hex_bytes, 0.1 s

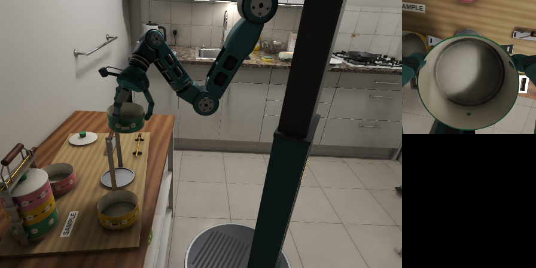R -225 372 813, -25 97 -2, 28 9 96, 115, tips 0 -69 154, 56 32 153, -56 32 153. Base. Camera 652, 2 48 88, 100 -5 0

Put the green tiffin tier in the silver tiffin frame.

8177FB81D7FC7C1856528800800800800800800800800800800800800
